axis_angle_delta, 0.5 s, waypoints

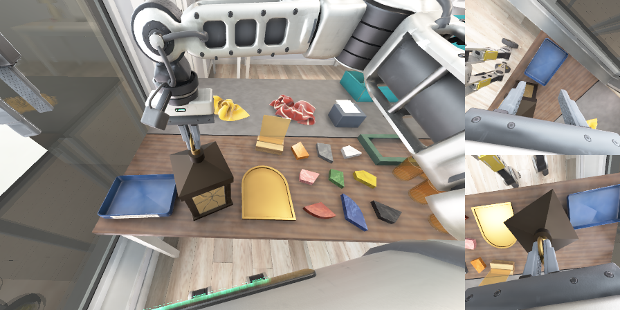R 381 24 1077, 0 0 -100, 13 99 0, 7. L 392 267 1182, 0 0 -100, 98 20 0, 60. Base. Head -11 50. Camera 115 -15 1339, 62 -13 -77, -20 -98 0

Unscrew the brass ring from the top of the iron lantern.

right position: 0.0 -0.1 -0.2; rotation: -0.03 -0.02 -1.00 6.3; gripper: 5.8
left position: 0.0 0.0 0.1
base: 0.0 0.0 0.0
